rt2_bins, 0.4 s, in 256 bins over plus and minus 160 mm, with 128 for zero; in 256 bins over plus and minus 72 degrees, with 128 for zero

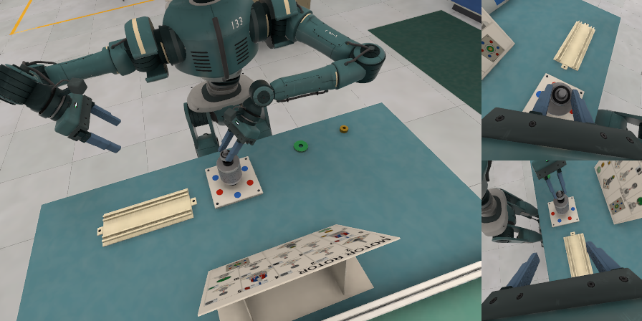R 329 -333 1154, 1 51 -86, 100 1 1, 91. L 351 -73 985, 18 -65 -74, -97 -26 -1, 36. Base. Camera 863 -107 1591, -61 9 -79, 28 95 -11

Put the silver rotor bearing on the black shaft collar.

0 128 128 128 128 128 128 45 128 128 125 128 128 128 254 128 128 128
